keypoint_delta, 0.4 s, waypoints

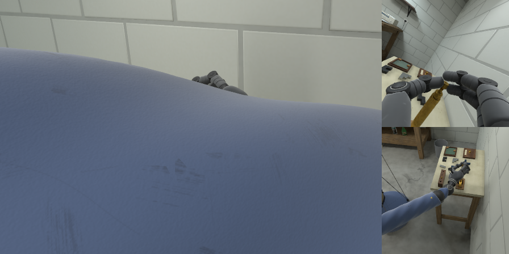R -25 280 827, -58 -3 82, 71 -51 48, 0, tips 0 -14 158, 15 4 158, -15 13 160. Camera 509, -3 40 92, 100 7 0

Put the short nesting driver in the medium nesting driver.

R500510500503498502497502498t500505498i500500500m500491495
